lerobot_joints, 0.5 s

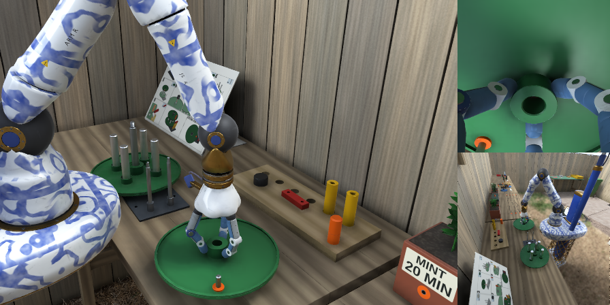R joints 26 29 -6 128 7 23 -18, 362 -190 65, 0 -1 -100, 94 -35 0, 37, tips 0 -27 146, 23 14 146, -22 13 146. Torso joints 582. Base. Camera -22 -800 613, 50 75 -42, 84 -55 2
{"j1.pos": 26.3, "j2.pos": 29.0, "j3.pos": -6.4, "j4.pos": 127.9, "j5.pos": 7.2, "j6.pos": 23.2, "j7.pos": -18.2, "grip.pos": 26, "thumb_x.pos": 0.0, "thumb_y.pos": -26.7, "thumb_z.pos": 146.4, "index_x.pos": 23.2, "index_y.pos": 14.1, "index_z.pos": 146.3, "middle_x.pos": -22.0, "middle_y.pos": 12.9, "middle_z.pos": 146.3, "t1.pos": 581.8, "forward.pos": 0.0, "left.pos": 0.0, "turn_left.pos": 0.0}

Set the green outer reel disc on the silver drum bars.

{"j1.pos": 14.6, "j2.pos": 13.5, "j3.pos": -7.1, "j4.pos": 128.0, "j5.pos": 2.5, "j6.pos": 38.3, "j7.pos": -7.0, "grip.pos": 15, "thumb_x.pos": 0.0, "thumb_y.pos": -4.6, "thumb_z.pos": 136.4, "index_x.pos": -1.9, "index_y.pos": -0.8, "index_z.pos": 131.3, "middle_x.pos": 5.0, "middle_y.pos": -3.0, "middle_z.pos": 130.3, "t1.pos": 582.0, "forward.pos": 0.0, "left.pos": -0.2, "turn_left.pos": 0.0}
